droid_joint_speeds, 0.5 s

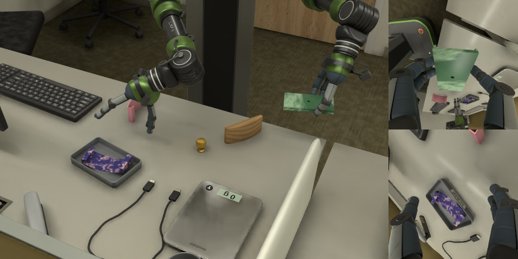R joints -15 12 67 -67 -92 -86, 518 -273 90, -3 -48 -87, -25 85 -46, 126, tips 0 -75 145, 12 74 147, -12 74 147. L joints 13 1 99 29 -69 160, 518 239 154, -6 -27 -96, 98 -18 -1, 59, tips 0 39 145, 12 -38 146, -12 -38 146. Torso joints 725. Base. Camera 1580 -72 907, -78 -1 -62, -1 100 0

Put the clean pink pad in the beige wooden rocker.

[-0.37, -0.01, -0.31, -0.09, -0.09, -0.91, 0.00, 0.000, 0.000, 0.000, 0.000, 0.000, 0.000, 0.000, 0.000, 0.000, 0.00, 0.00, 0.00, 0.00, 0.00, 0.00, 0.65, 0.000, 0.000, 0.000, 0.000, 0.000, 0.000, 0.000, 0.000, 0.000, 0.000, 0.000, 0.000, 0.000]
